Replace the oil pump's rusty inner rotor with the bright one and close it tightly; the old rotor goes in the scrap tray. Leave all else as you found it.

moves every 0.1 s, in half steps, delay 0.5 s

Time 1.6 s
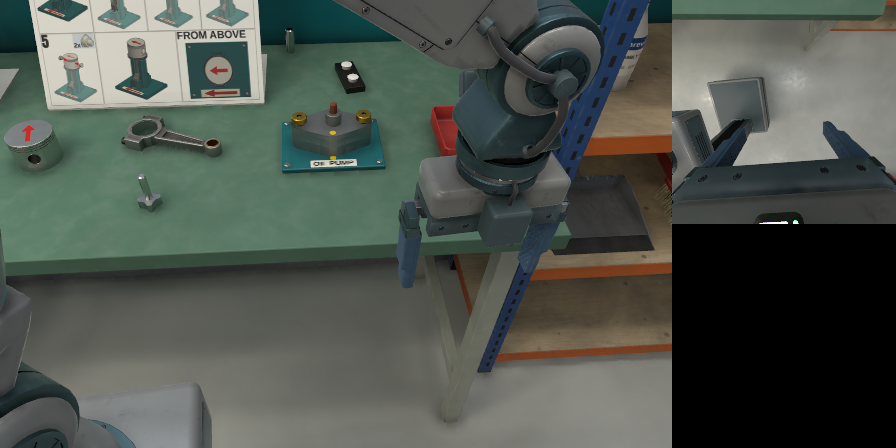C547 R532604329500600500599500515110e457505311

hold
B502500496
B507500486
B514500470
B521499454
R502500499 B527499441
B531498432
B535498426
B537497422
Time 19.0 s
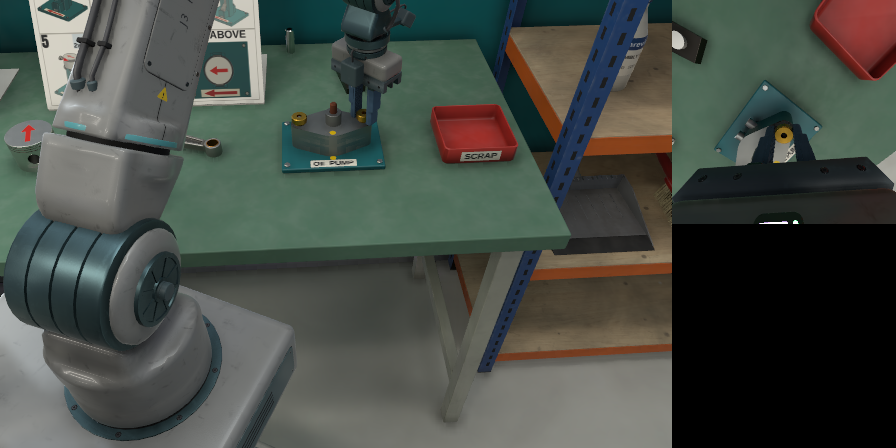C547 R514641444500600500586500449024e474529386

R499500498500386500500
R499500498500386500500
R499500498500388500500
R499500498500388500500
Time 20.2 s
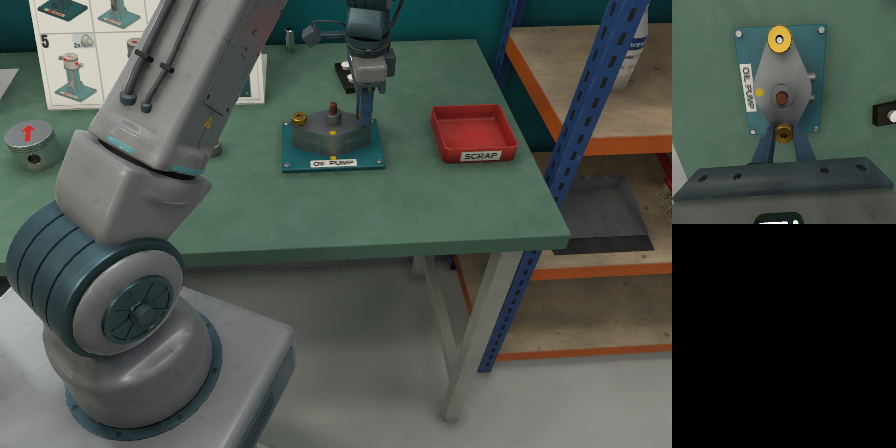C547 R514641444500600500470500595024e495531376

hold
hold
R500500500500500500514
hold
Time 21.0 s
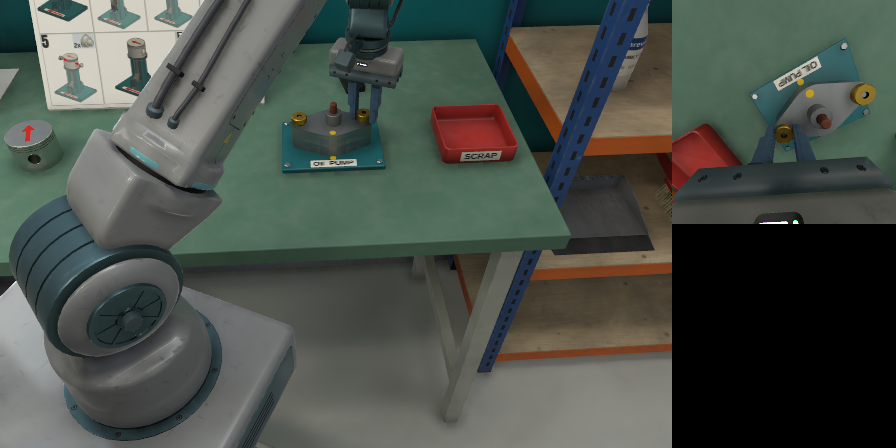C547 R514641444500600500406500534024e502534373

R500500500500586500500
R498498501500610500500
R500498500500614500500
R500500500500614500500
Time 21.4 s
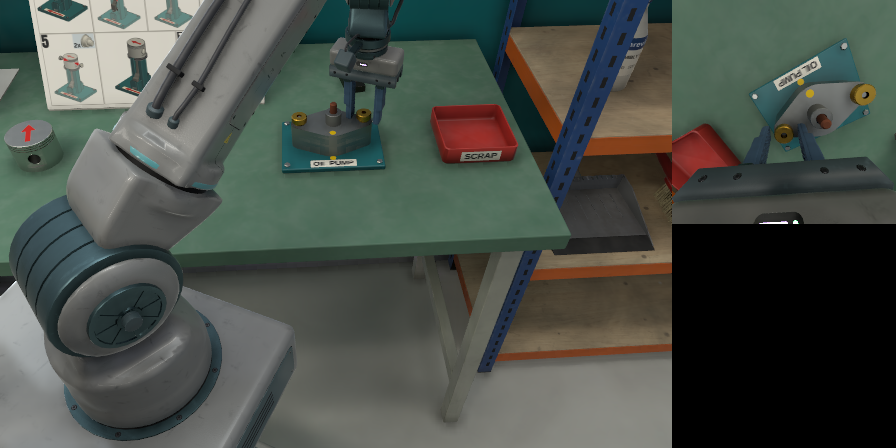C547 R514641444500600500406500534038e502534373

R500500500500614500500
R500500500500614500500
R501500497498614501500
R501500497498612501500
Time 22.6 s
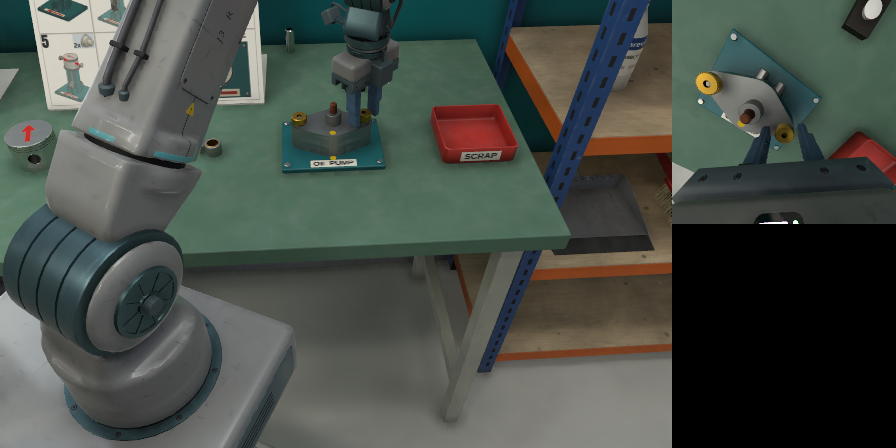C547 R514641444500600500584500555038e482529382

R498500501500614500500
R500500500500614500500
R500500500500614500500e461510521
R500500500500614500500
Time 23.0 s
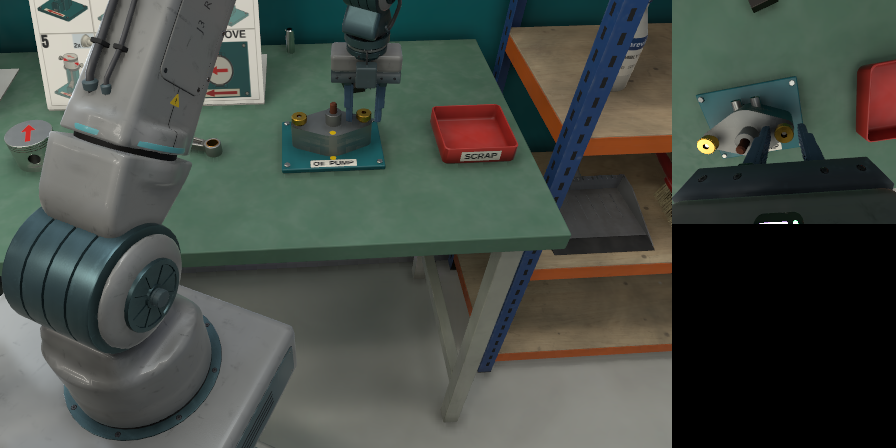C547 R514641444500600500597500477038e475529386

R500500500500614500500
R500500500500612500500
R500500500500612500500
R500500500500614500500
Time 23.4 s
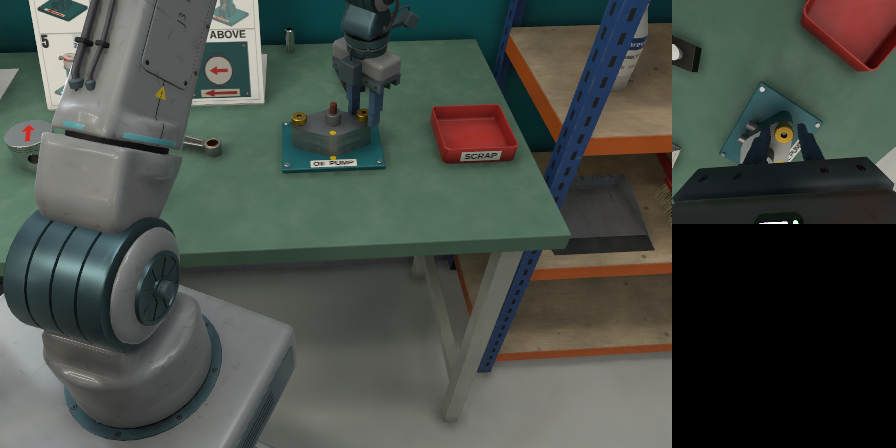C547 R514641444500600500551500414038e468530390

R500500500502614499500
R500500500502614499500
R500500500500614500500
R502500499500614500500
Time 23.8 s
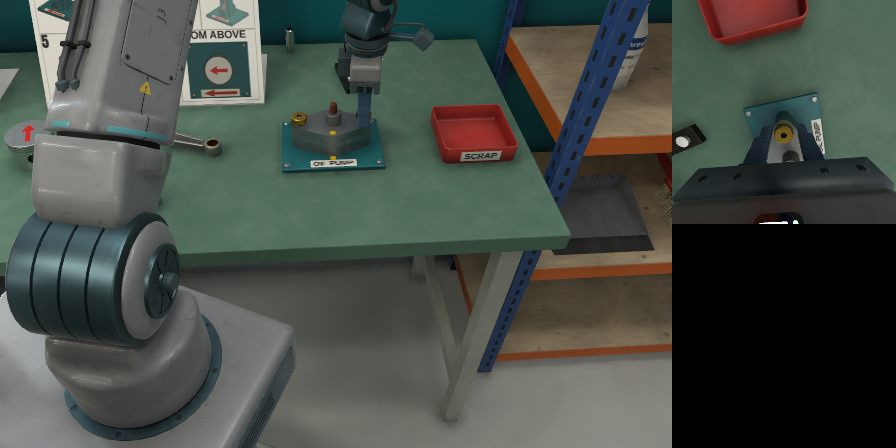C547 R513641444500600500474500404038e461533394

R502500499499614498500e463528522
R499500498500614500500
R498500501500606500500
R500500500500568500500
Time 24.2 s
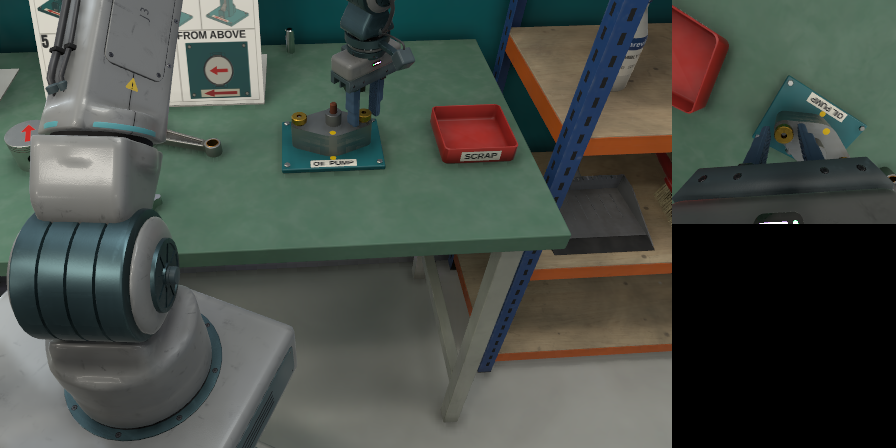C547 R513641444500600501412500453038e455537397

hold
R500500500500504500500
R502500499500500500462
hold
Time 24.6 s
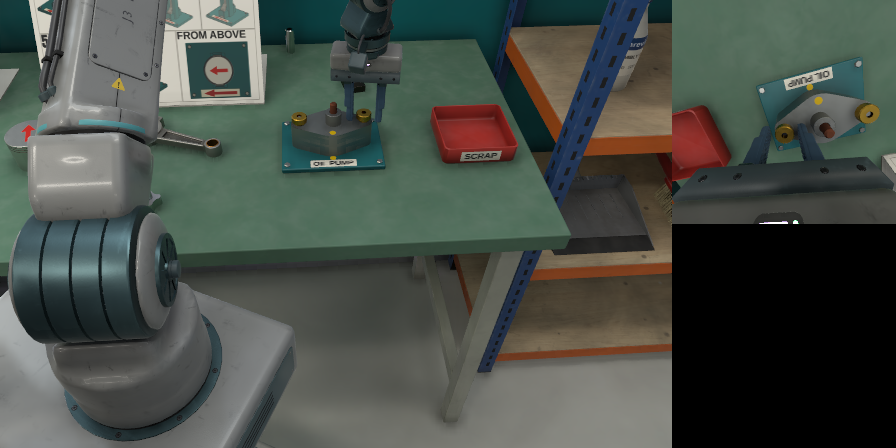C547 R513641444500600500405500531038e448542401

hold
hold
R500500500500492500500
R500500500500456500500
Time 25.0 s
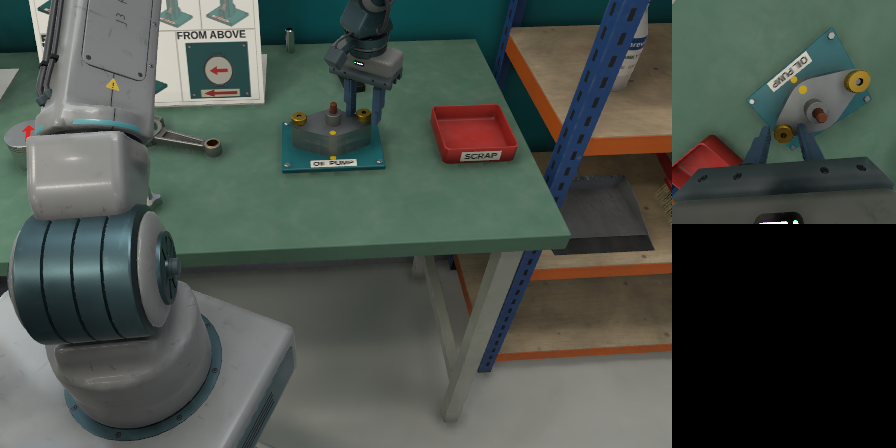C547 R513641444500600500413500550035e447543402

R500500500500414500500
R500500500500390500500
R500500500500386500500
R500500500500386500500e526480484
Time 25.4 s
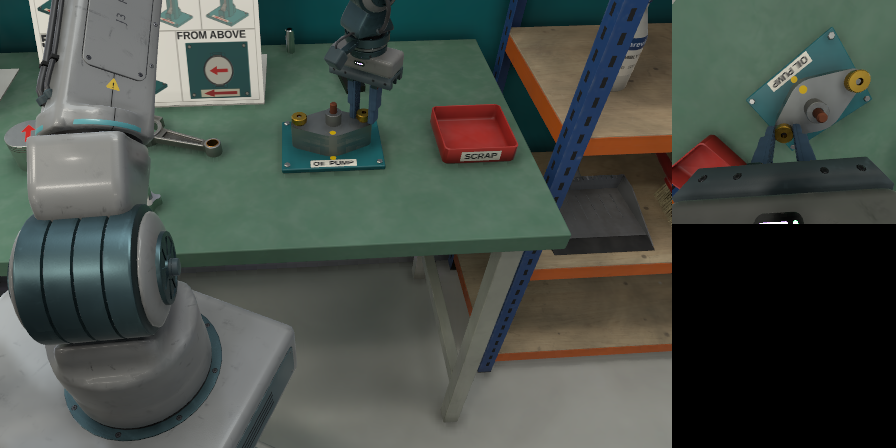C547 R513641444500600500412500548025e447542402

R500500500500386500500
R500500500500386500500
R500500500500386500500
R500500500500386500500
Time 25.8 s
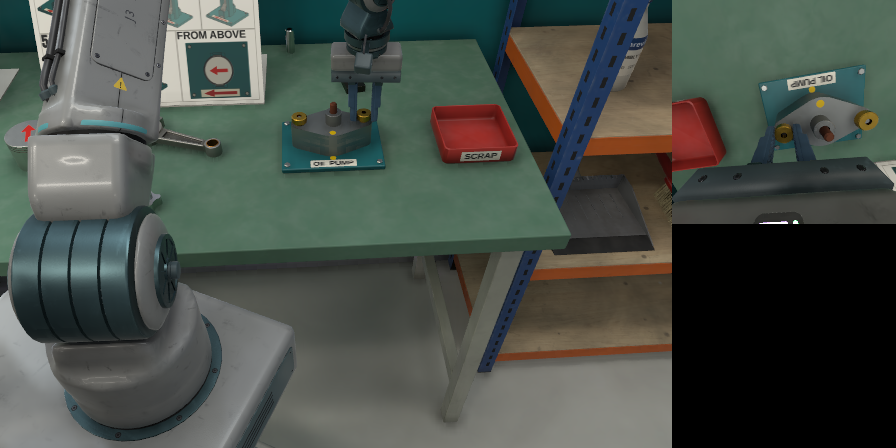C547 R513641444500600500402500482025e453538398

R500500500500386500500
R500500500500386500500
R500500500500386500500
R500500500500386500500
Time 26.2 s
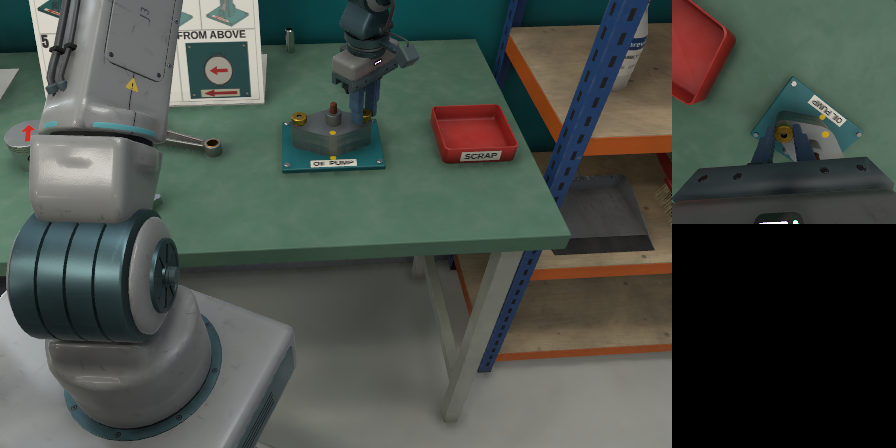C547 R513641444500600500445500416025e459534395

R499500498500388500500
R499500498500388500500
R499500498500386500500
R499500498500386500500
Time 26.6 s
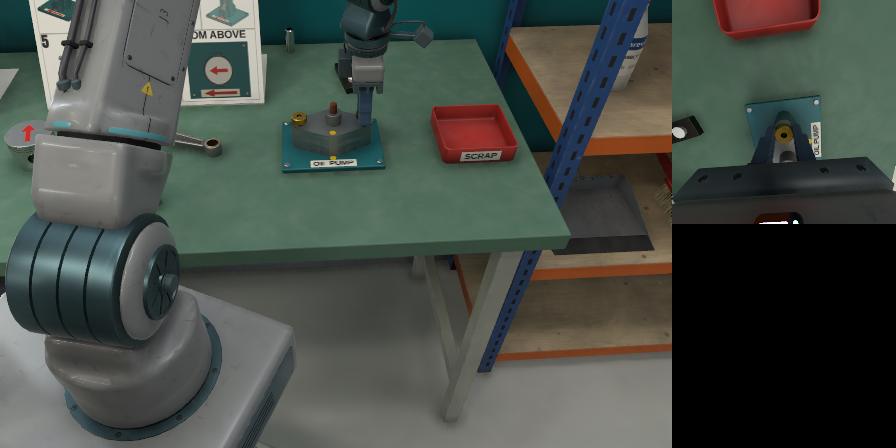C547 R513641444500600500523500403025e466531391

R499500498499386498500
R499500498499386498500e527498486
R499500498500386500500
R499500498500386500500
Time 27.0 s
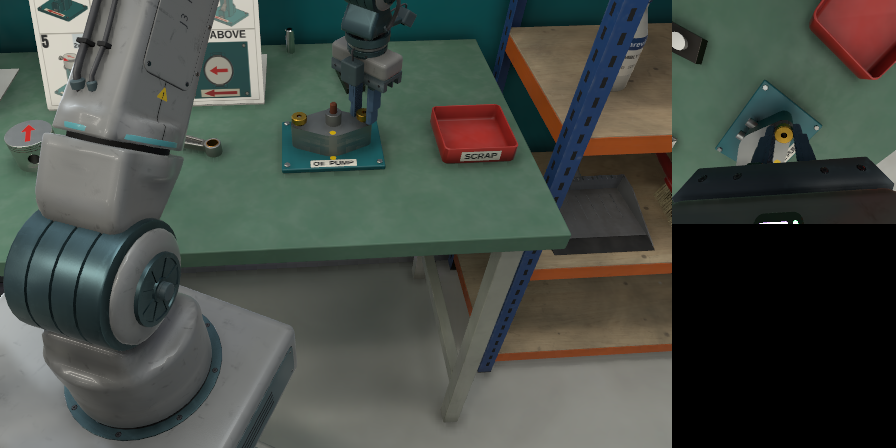C547 R513641444500600501586501449025e474529387

R499500498500386500500
R499500498500386500500
R499500498500388500500
R499500498500388500500
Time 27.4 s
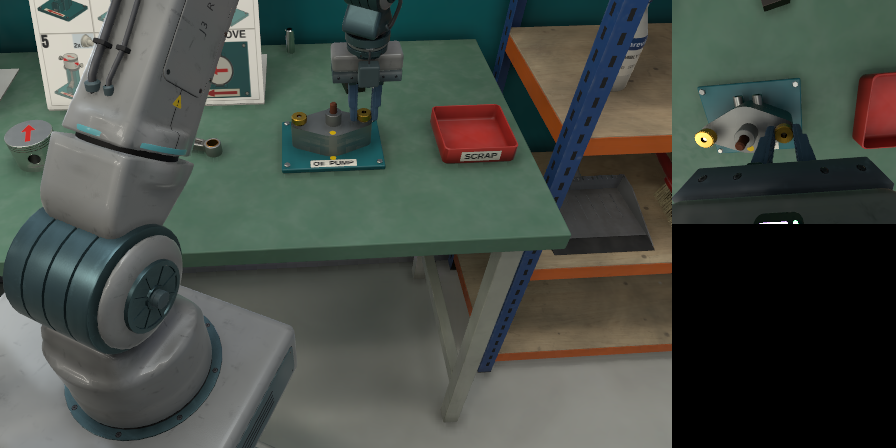C547 R514641444500600500599500517025e478529384

R499500498500386500500
R499500498500386500500
R499500498500386500500e529506485
R499500498502386499500
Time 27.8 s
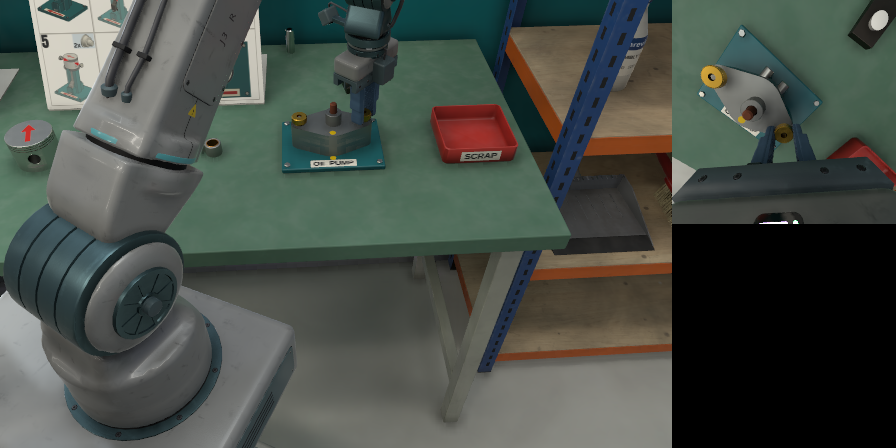C547 R514641444500600500548500588025e487529380

R499500498502386499500
R499500498500386500500
R499500498500394500500
R499500498500432500500
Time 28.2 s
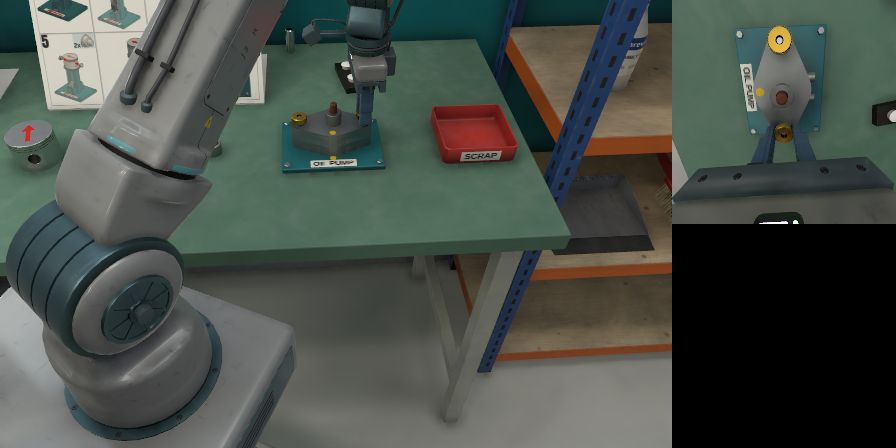C547 R514641444500600500479500598025e493530377

R499500498500472500500
hold
hold
R499500498500502500515
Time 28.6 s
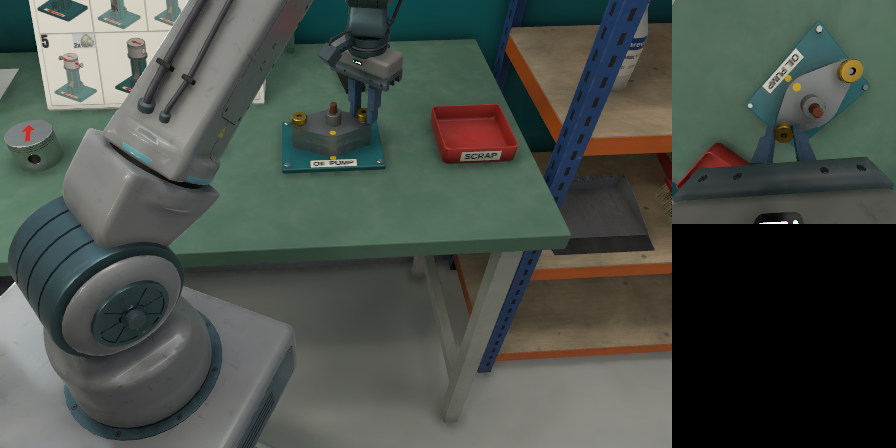C547 R514641444501600500411500545025e501533373

R499500498500502500513
hold
hold
R501500502500508500500
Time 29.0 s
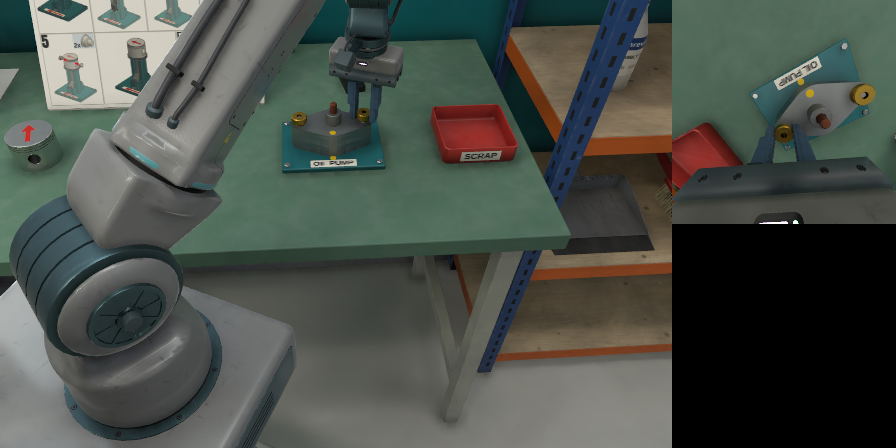C547 R514641444501600500406500534025e502533372

R500500500500544500500
R498500501500586500500
R498500501500608500500
R501500502500614500500
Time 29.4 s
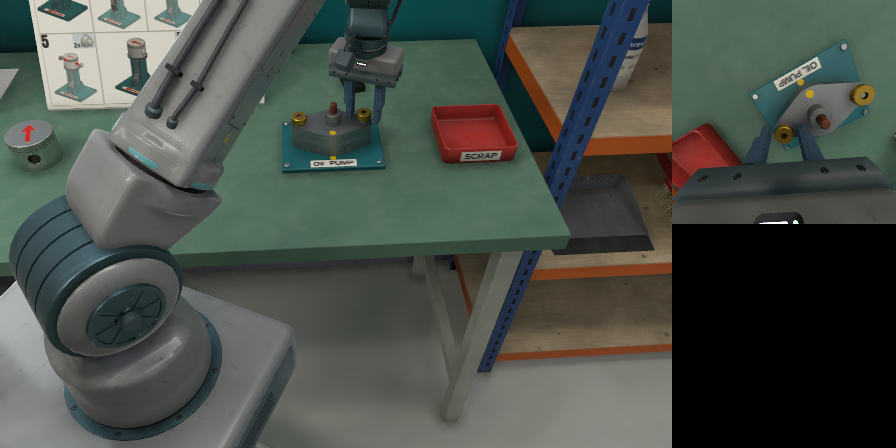C547 R514641444501600500406500534038e502533372

R502500499501614502500
R500498500500614500500
R500498500500614500500
R498500501498614501500
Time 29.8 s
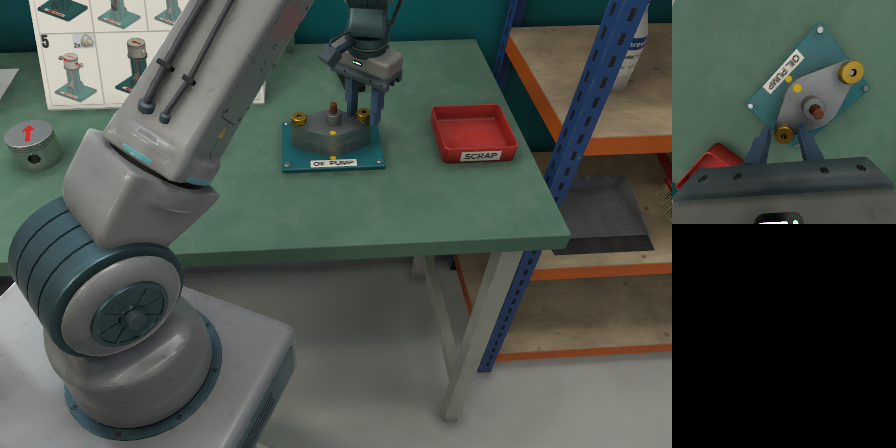C547 R513641444501600500434500575038e497532375

R500500500498614501500
R500500500500612500500
R500500500500612500500
R500500500500614500500
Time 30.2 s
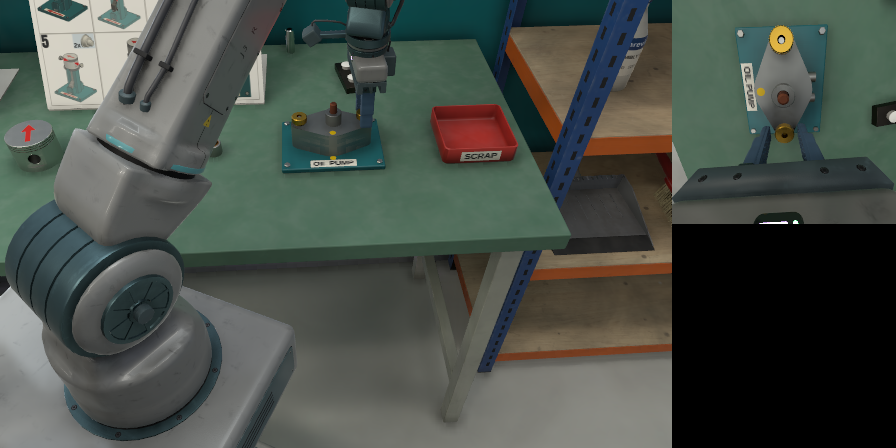C547 R513641444500600500509500600038e490530378

R502500499500614500500
R502500499500614500500e459500521
R502500499500614500500
R500500500500614500500
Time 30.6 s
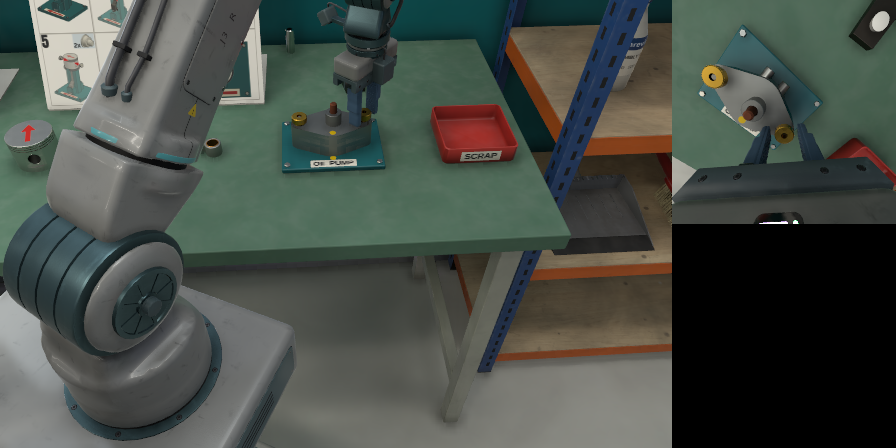C547 R513641444500600500578500563038e484529381

R500500500500612500500
R500500500500612500500
R500500500500614500500
R500500500500614500500
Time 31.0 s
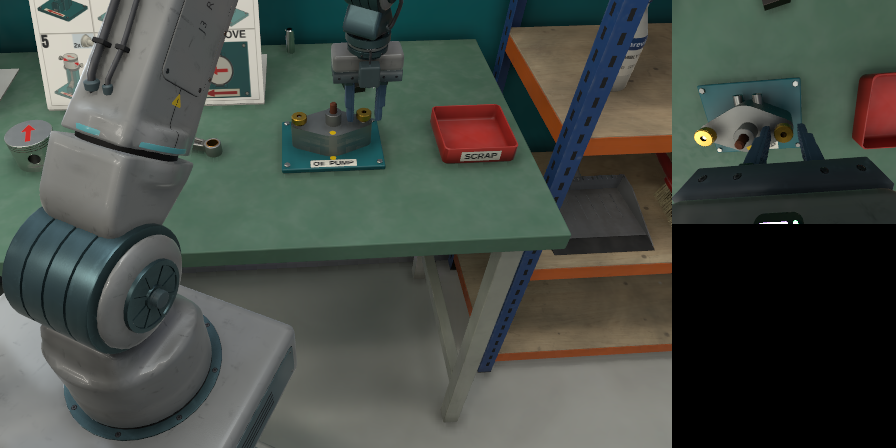C547 R514641444500600500599500487038e476529385

R499500498500614500500
R500500500500614500500
R500500500500614500500
R500500500500614500500
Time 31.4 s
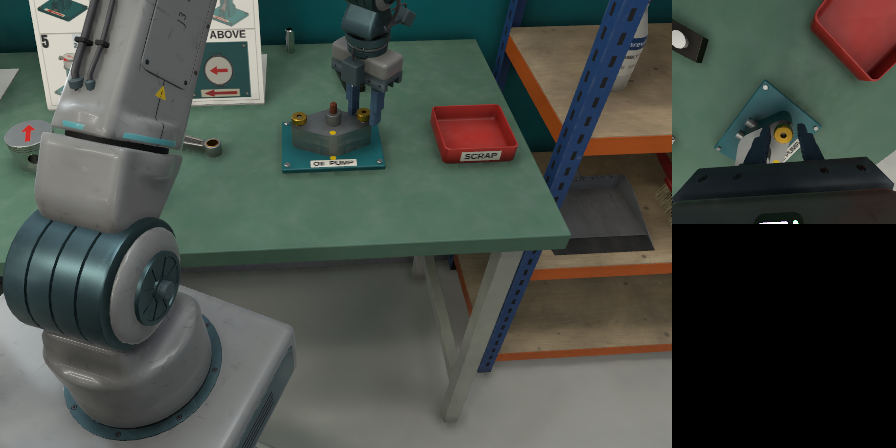C547 R514641444500600500560500420038e469530389

R500500500500612500500
R500500500500612500500
R500500500500614500500
R500500500502614499500
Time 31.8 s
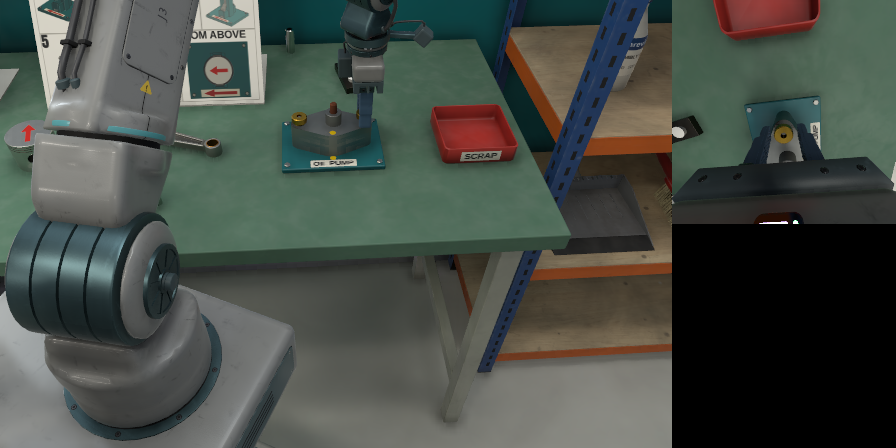C547 R514641444500600500483500401038e462532393

R500500500502614499500
R500500500500614500500
R500500500500614500500e463530522
R500500500500606500500
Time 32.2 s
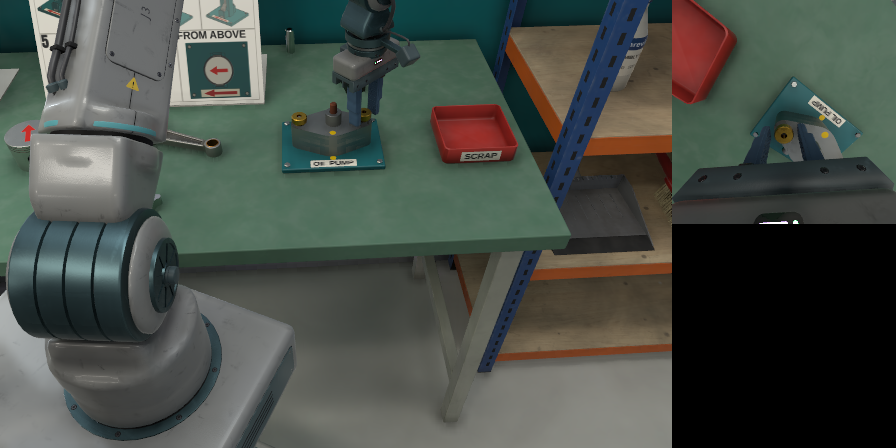C547 R513641444500600500423500436038e458535396

R499500498500568500500
R500500500
R500500500499504498500
R500500500499500498462
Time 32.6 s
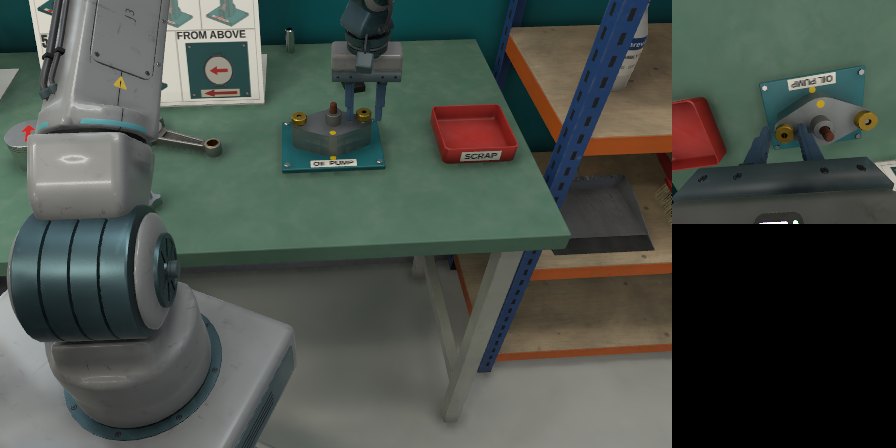C547 R513641444500600500402500521038e449540400

R500500500500500500500
hold
hold
R500500500500492500500
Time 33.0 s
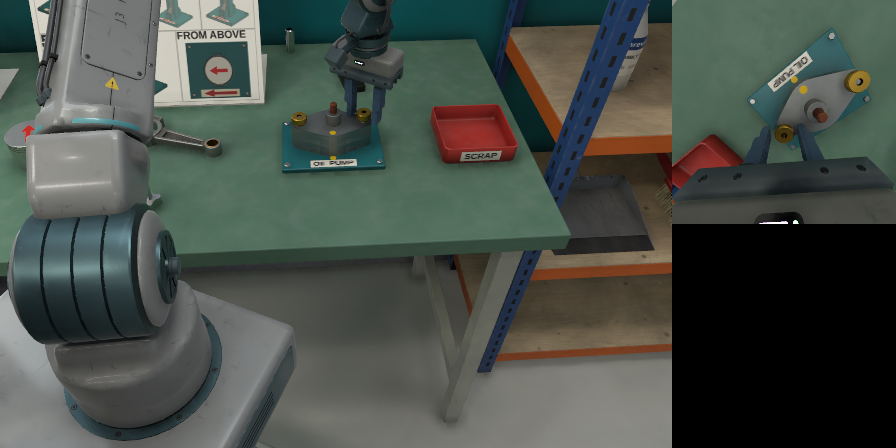C547 R513641444500600500413500550038e447543402

R500500500500454500500
R500500500500414500500
R500500500500392500500
R500500500500386500500
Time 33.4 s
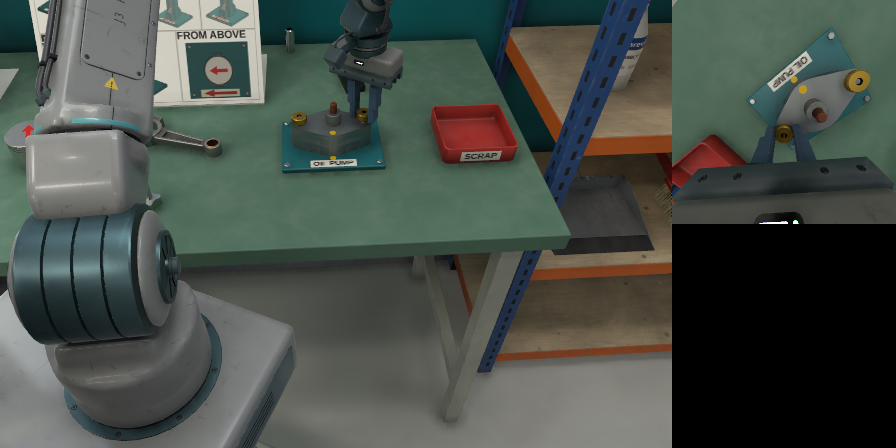C547 R513641444500600500413500550025e446543402

R500500500498386501500
R500500500498386501500
R500500500498386501500
R498500501500386500500
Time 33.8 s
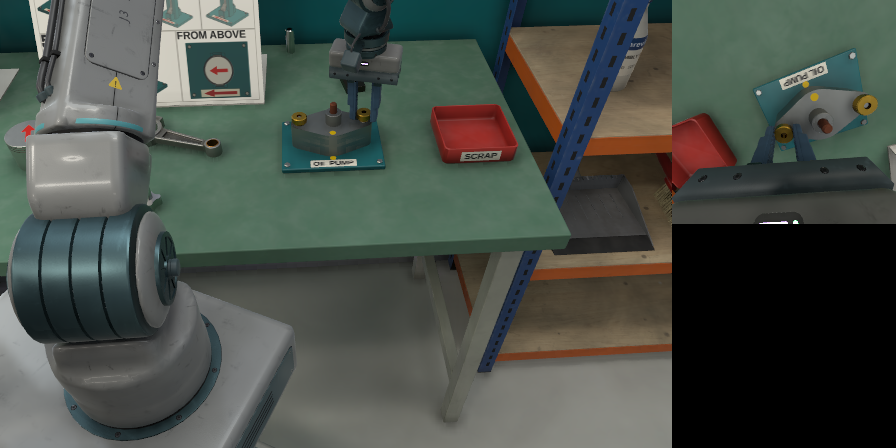C547 R513641444500600500400500502025e450539399

R498500501500386500500
R498500501498386501500e531488485
R498500501498386501500
R497500499498386501500
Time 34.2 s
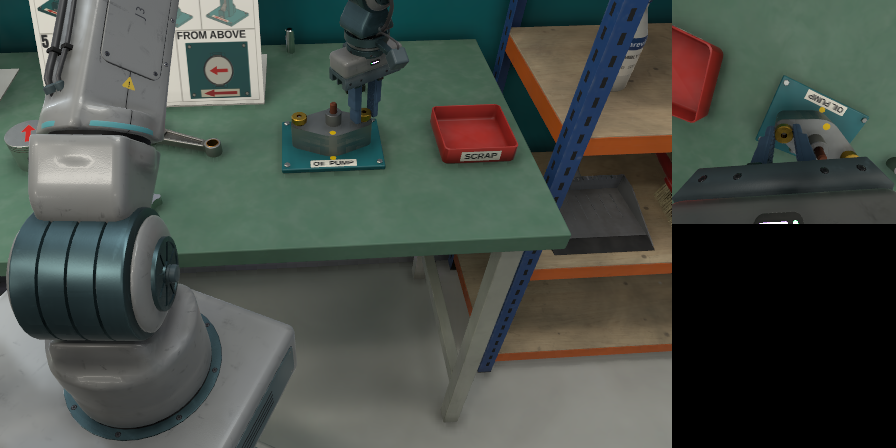C547 R513641444500600500429500429025e457534395

R497500499498386501500
R497500499498386501500
R497500499498386501500
R499500498498386501500
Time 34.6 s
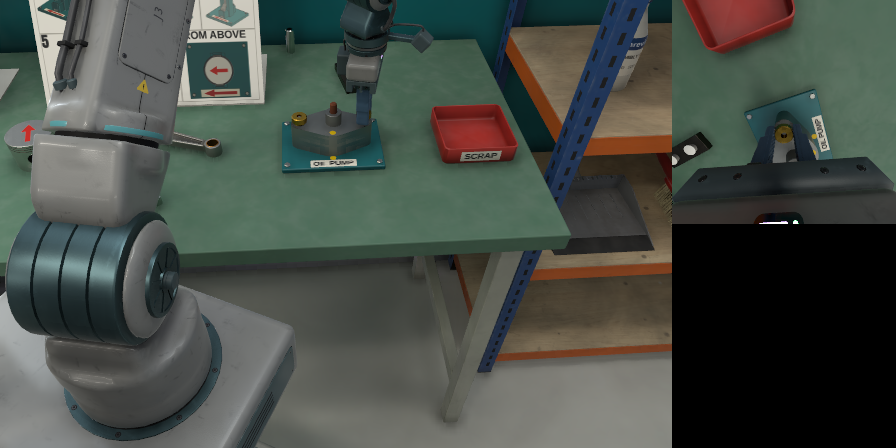C547 R513641444501600500502500400025e464531392

R499500498498386501500
R499500498498386501500
R499500498498388501500e527500486
R499500498498388501500
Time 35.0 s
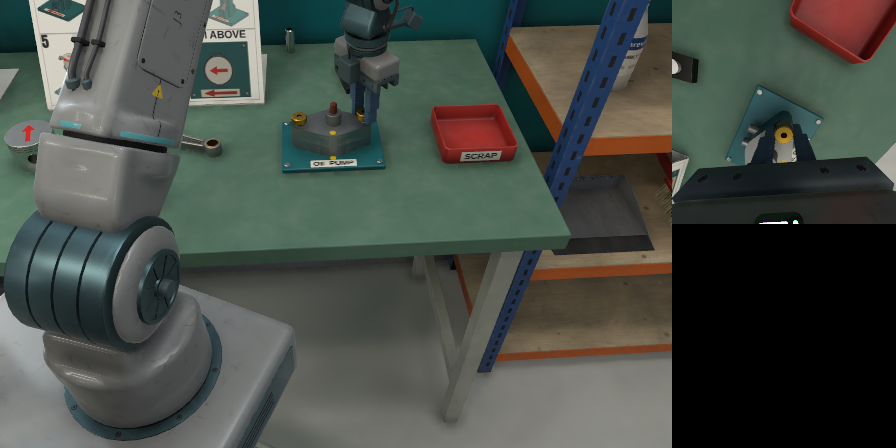C547 R514641444500600501574500433025e471529388

R499500498500386500500
R499500498500386500500
R499500498500386500500
R499500498500386500500
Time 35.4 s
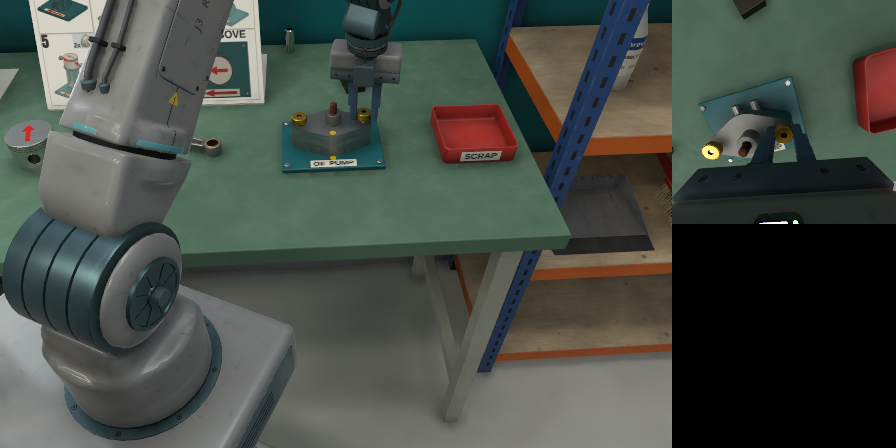C547 R514641444500600500600500507025e478529384

R499500498500386500500
R499500498500386500500
R499500498500388500500
R500500500500388500500
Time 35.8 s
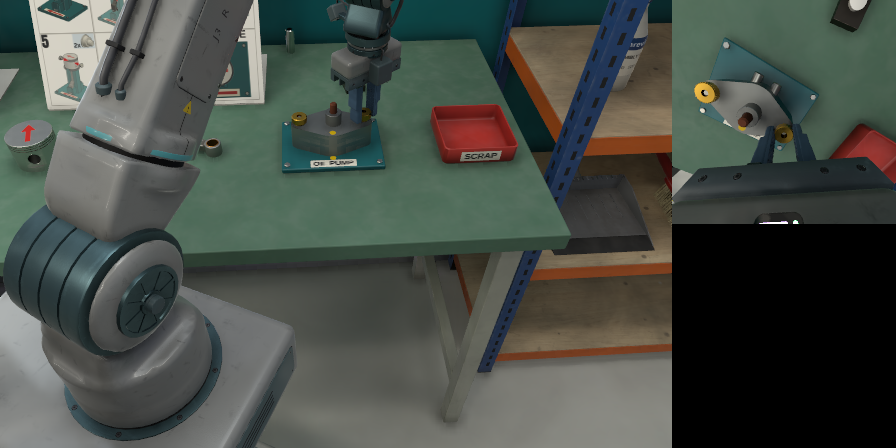C547 R514641444500600500572500570025e483529382

R500500500502386499500
R500500500502386499500
R500500500500386500500
R502498499500394500500
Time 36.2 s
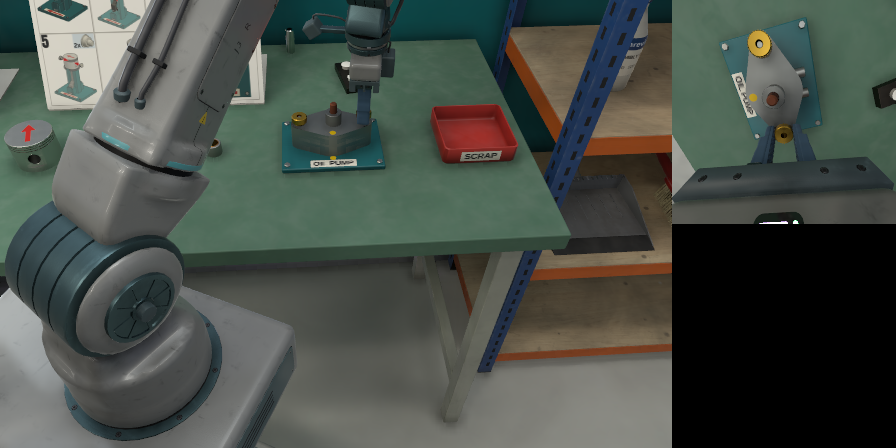C547 R514641444500600500489500599025e492530377

R502490499501432502500
R500482500501472502500e517500483
R500486500e509498488
R498494501e502500495
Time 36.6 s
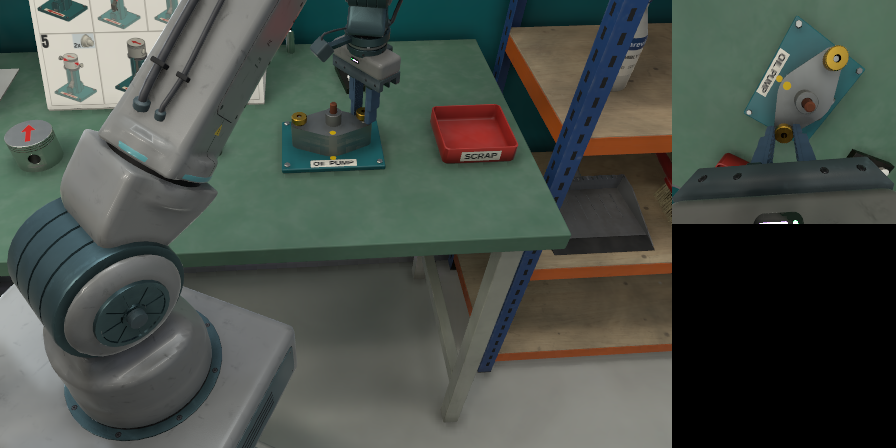C547 R514641444500600500427501569025e497532375

Re499500498
hold
R501498497500504500500
R502486495500526500500
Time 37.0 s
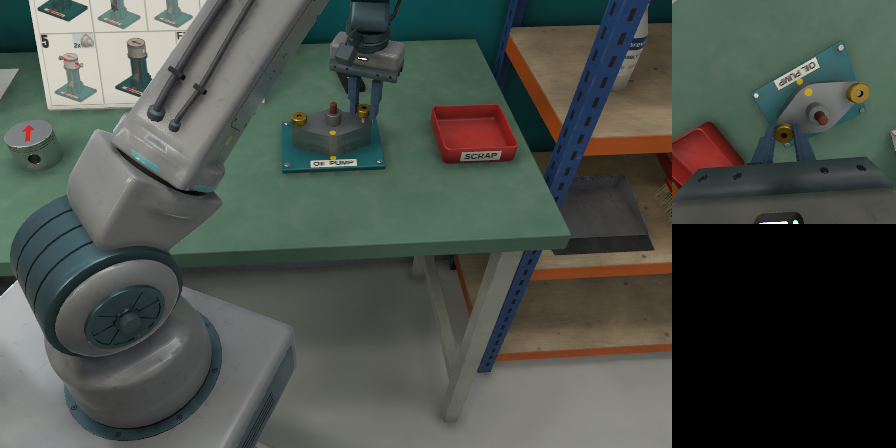C547 R514638444500600500406500534025e503533371

R500474489500552500500
R501474474499578498500
R501486457499596498500
R504494446500604500500
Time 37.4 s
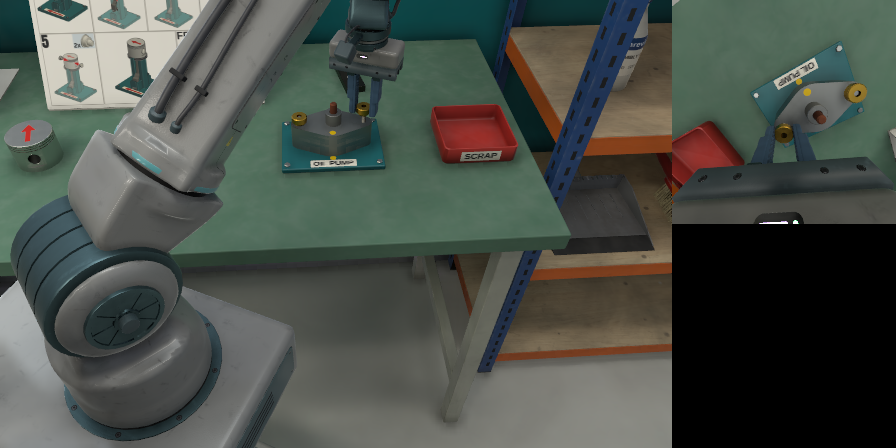C547 R514638444500600500406500535025e503533371

R506496440500606500500
R506498440498606501500
R504500441498608501500
R505504443498606501500
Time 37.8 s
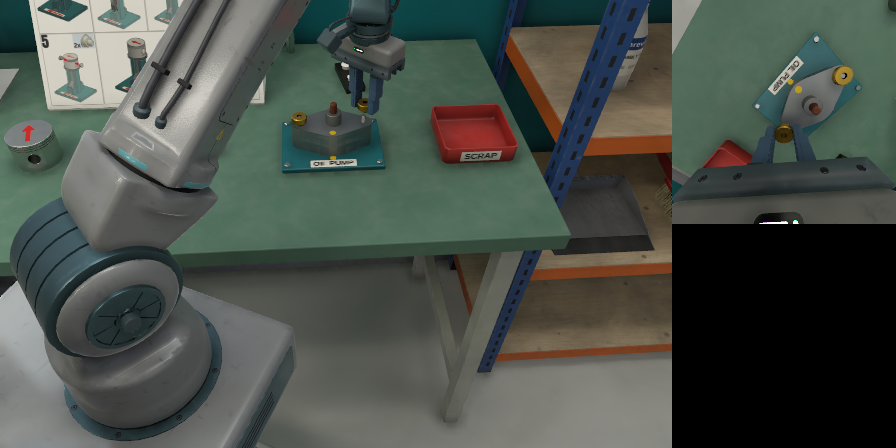C547 R514634439500600500434500576025e497527368

R504506447500606500500
R503516456500606500500
R502524465500606500500
R502536476498604501500
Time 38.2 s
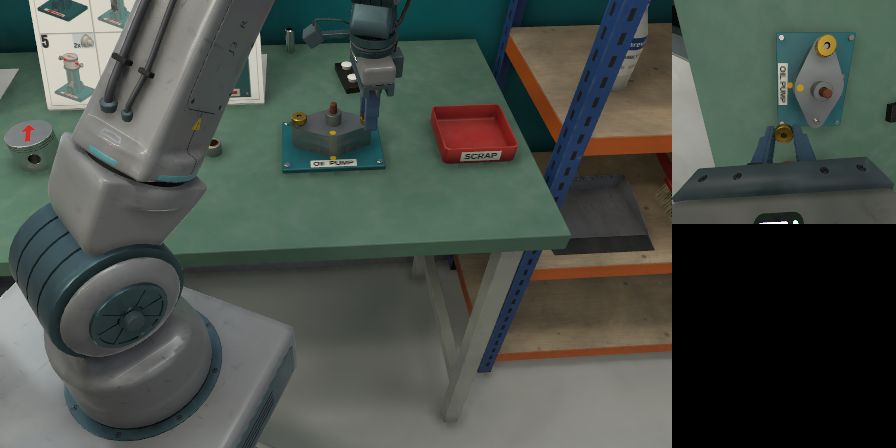C547 R515634427500600500504500600025e490520364

R502544487498604501500
R500552494500606500500
R499556498500604500500
R499554498500594500500
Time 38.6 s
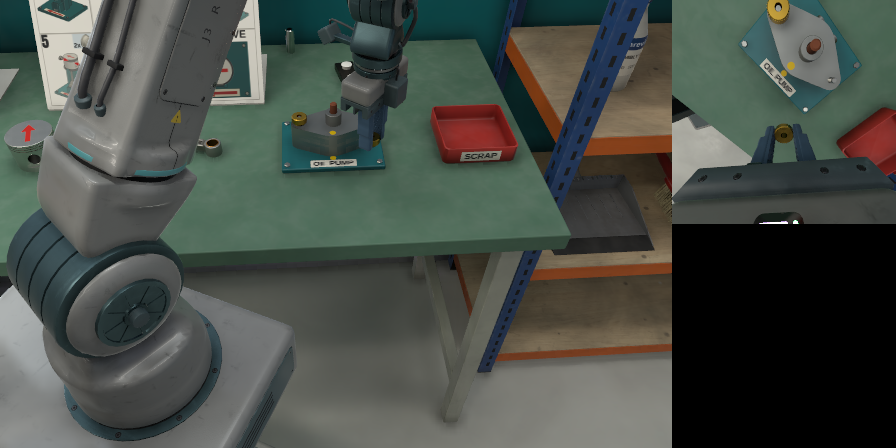C547 R515637418500600500572500570025e485517363

R500546500500576500500
R500536500499546498500
R501526497
R502516499
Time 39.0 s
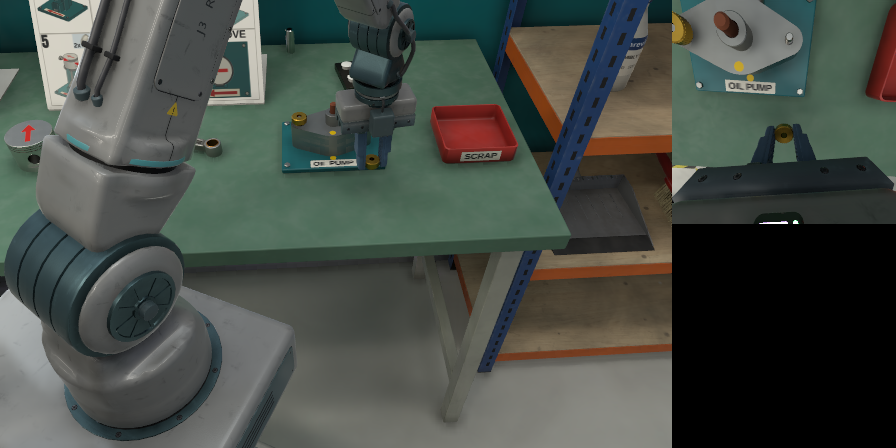C547 R516647416500600500600500503025e483520371

hold
R500502500
R500502500500500500500
R500502500500500500515
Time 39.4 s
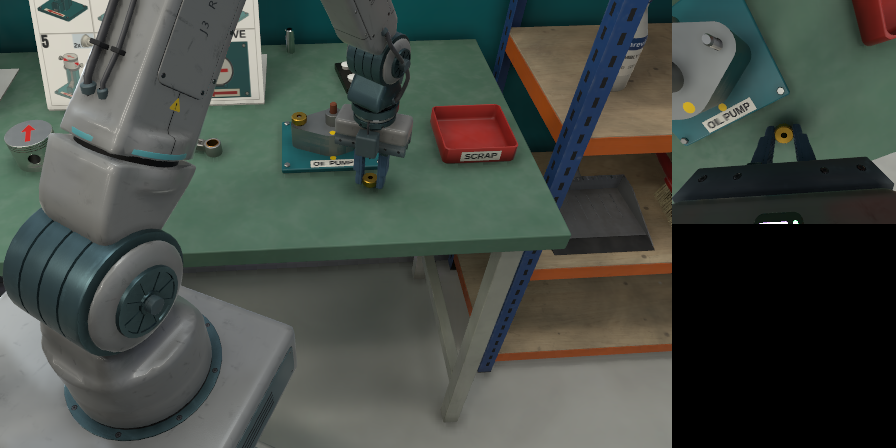C547 R516655416500600500594500467025e483525377

R500502500500500500513
hold
hold
R500496500
R498480501500506500500
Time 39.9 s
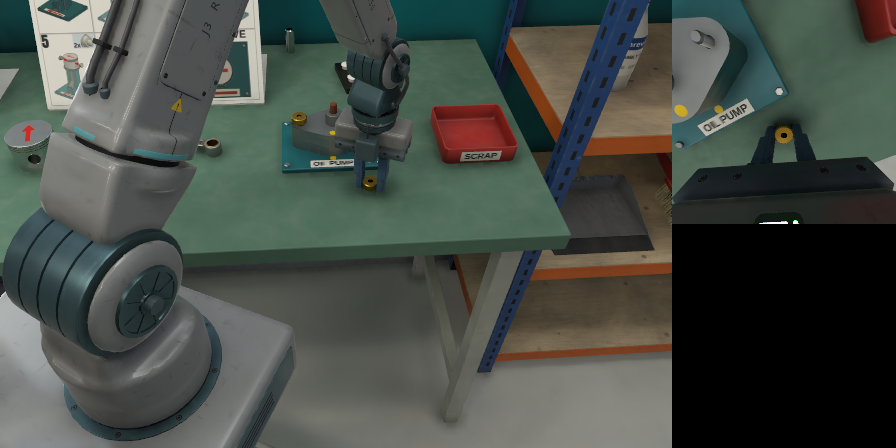C547 R516655416500600500594500467025e483525378

R498458501500520500500
R500436500500554500500
R500426500500588500504
R497424503500606500500
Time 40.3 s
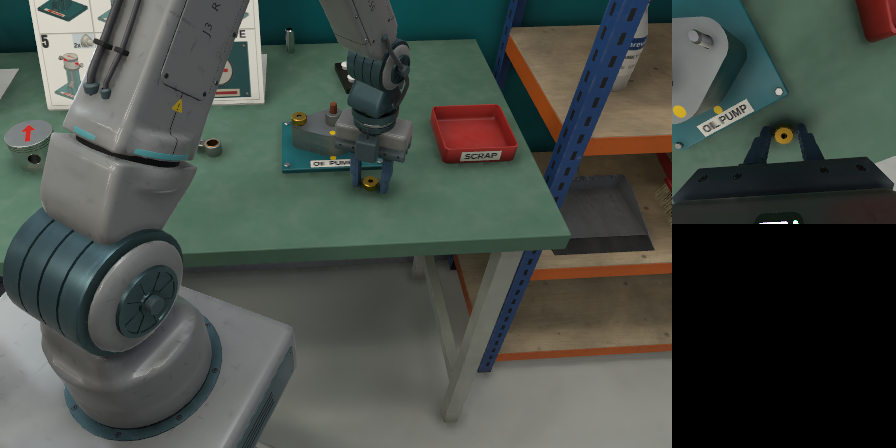C547 R516656416500600500594500467038e483525378

R490430508500610500500
R483442517500610500500
R475454524500610500500
R463468533500610500500
